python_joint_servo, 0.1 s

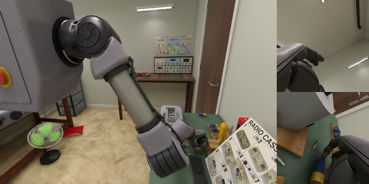R joints -19 32 82 -22 -43 46, 330 -598 19, -14 -45 -88, 91 -41 7, 38, tips 15 10 115, 24 83 117, 5 44 74, -11 40 66, -27 38 59. L joints -52 10 140 10 30 0, 311 270 381, 98 -14 -16, -17 -4 -98, 96, tips 15 12 123, 26 -105 124, 5 -106 125, -16 -106 122, -40 -102 103. Torso joints 587. Base. Camera -321 -391 590, 92 17 -35, 17 -98 -4
right.servo_j([-0.334, 0.554, 1.428, -0.389, -0.756, 0.808])
right.gripper.move(0.038)
right.move_thumb(0.015, 0.010, 0.115)
right.move_index(0.024, 0.083, 0.117)
right.move_middle(0.005, 0.044, 0.074)
right.move_ring(-0.011, 0.040, 0.066)
right.move_little(-0.027, 0.038, 0.059)
left.servo_j([-0.907, 0.174, 2.444, 0.174, 0.521, 0.000])
left.gripper.move(0.096)
left.move_thumb(0.015, 0.012, 0.123)
left.move_index(0.026, -0.105, 0.124)
left.move_middle(0.005, -0.106, 0.125)
left.move_ring(-0.016, -0.106, 0.122)
left.move_little(-0.040, -0.102, 0.103)
torso.move(0.587)
base.move(0.000, 0.000, 0.000)

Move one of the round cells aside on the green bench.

right.servo_j([-0.335, 0.555, 1.429, -0.388, -0.756, 0.808])
right.gripper.move(0.032)
right.move_thumb(0.016, 0.016, 0.109)
right.move_index(0.024, 0.078, 0.111)
right.move_little(-0.027, 0.038, 0.060)
left.servo_j([-0.907, 0.175, 2.444, 0.175, 0.521, 0.000])
